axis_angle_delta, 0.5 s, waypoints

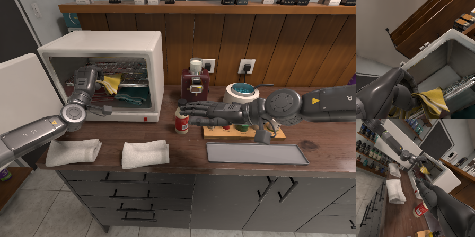R 458 -89 1074, 17 30 -94, 47 81 34, 30, tips 56 104 74, 27 143 97, 4 153 102, -18 144 97, -40 123 85. L 701 296 1150, 94 -5 -32, -32 2 -95, 0, tips 9 -25 126, 20 -36 104, 5 -38 102, -10 -43 56, -22 -42 51. Base. Head 0 39. Camera 84 0 1445, 77 0 -64, 0 -100 0

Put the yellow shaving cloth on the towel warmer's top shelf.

right position: 0.0 0.0 0.0; index: 0.0 0.0 0.0; middle: 0.0 0.0 0.0; ring: 0.0 0.0 0.0; little: 0.0 0.0 0.1
left position: 1.3 -0.1 0.0; rotation: -0.05 0.75 0.66 0.7; thumb: 0.3 -1.3 -0.2; index: -0.1 0.3 -0.2; middle: 0.0 0.2 -0.1; ring: 0.0 0.0 0.0; little: 0.0 0.0 0.1
base: 0.0 0.0 0.0
head: 0.1 -0.1
